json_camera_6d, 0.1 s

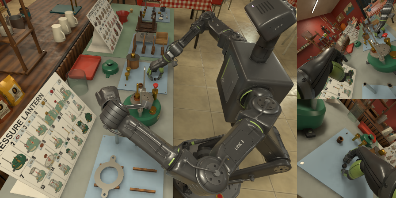R 42 -130 1255, -5 71 70, -100 0 -8, 26, tips 15 26 124, 24 67 125, 6 67 125, -10 40 66, -22 39 59. L -135 21 767, -16 39 91, 26 90 -34, 24, tips 15 -20 124, 15 -74 125, 7 -44 74, -10 -40 66, -21 -39 60. Base. Camera 808, 5 -71 -71
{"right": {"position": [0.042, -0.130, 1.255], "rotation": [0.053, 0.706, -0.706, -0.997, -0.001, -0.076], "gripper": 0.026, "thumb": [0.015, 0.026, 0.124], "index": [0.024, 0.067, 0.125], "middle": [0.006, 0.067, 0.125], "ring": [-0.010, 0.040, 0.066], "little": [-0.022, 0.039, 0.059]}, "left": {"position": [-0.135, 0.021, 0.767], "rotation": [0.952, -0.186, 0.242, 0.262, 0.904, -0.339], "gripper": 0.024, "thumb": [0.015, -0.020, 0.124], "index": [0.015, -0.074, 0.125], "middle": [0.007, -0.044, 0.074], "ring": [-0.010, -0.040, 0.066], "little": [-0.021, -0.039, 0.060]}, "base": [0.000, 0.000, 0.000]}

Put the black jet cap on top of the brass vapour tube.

{"right": {"position": [0.043, -0.131, 1.256], "rotation": [0.053, 0.706, -0.706, -0.997, -0.001, -0.076], "gripper": 0.017, "thumb": [0.015, 0.030, 0.124], "index": [0.024, 0.062, 0.125], "middle": [0.007, 0.062, 0.125], "ring": [-0.010, 0.040, 0.065], "little": [-0.021, 0.039, 0.059]}, "left": {"position": [-0.135, 0.021, 0.767], "rotation": [0.952, -0.186, 0.242, 0.262, 0.904, -0.339], "gripper": 0.023, "thumb": [0.015, -0.020, 0.124], "index": [0.015, -0.074, 0.125], "middle": [0.007, -0.044, 0.074], "ring": [-0.010, -0.040, 0.066], "little": [-0.021, -0.039, 0.059]}, "base": [0.000, 0.000, 0.000]}
